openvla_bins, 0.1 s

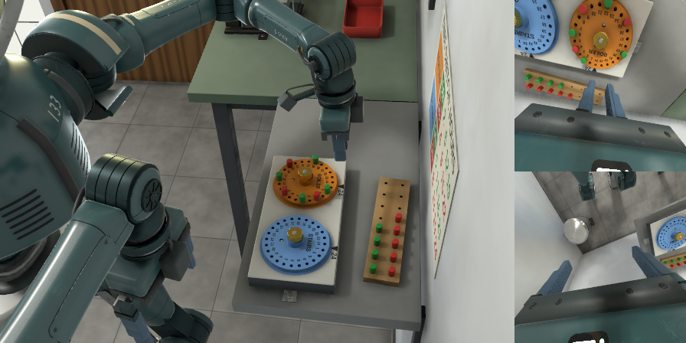R -116 160 749, 9 69 72, 36 -70 62, 110. L 155 -41 1088, 17 69 70, 17 -72 67, 20. Base. Camera 885, -9 -69 -72

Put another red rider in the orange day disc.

128 128 128 128 128 128 255 140 138 121 128 129 127 46 128 128 128
